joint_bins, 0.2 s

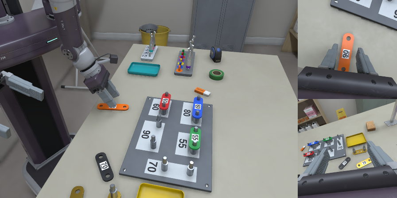R joints 21 -4 60 108 -54 -57 -160, 479 -184 260, 83 42 -38, 42 -90 -8, 94. L joints -28 48 18 126 -133 33 19, 370 127 43, 37 26 -89, 59 -81 0, 46. Torso joints 750. Camera 895 -271 557, -52 58 -63, 76 65 -2

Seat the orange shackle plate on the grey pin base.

128 128 128 128 128 128 128 255 128 130 129 127 127 129 129 126 128
